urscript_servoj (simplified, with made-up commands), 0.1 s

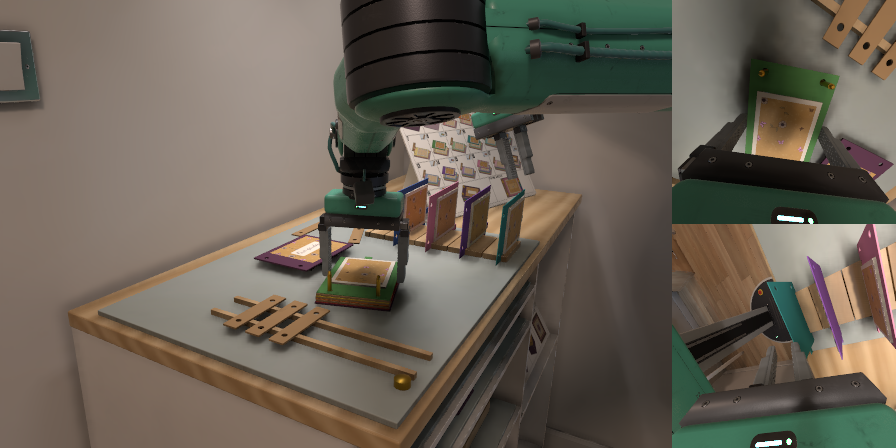R joints 100 21 -99 111 -60 78 4, 401 10 156, -38 9 -92, 91 -14 -38, 22. L joints 94 59 -110 112 86 -74 -13, 522 315 34, 0 0 -100, 91 41 0, 104. Torso joints 639. Base. Camera 94 936 335, 59 -76 -29, -79 -61 0
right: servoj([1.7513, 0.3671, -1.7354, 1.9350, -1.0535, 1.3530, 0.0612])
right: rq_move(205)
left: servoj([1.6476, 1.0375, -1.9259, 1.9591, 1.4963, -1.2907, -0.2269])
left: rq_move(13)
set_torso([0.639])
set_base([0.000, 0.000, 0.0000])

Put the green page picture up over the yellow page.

left: servoj([1.6486, 1.0324, -1.9270, 1.9546, 1.4998, -1.2981, -0.2272])
left: rq_move(0)
set_base([0.000, 0.000, -0.0005])
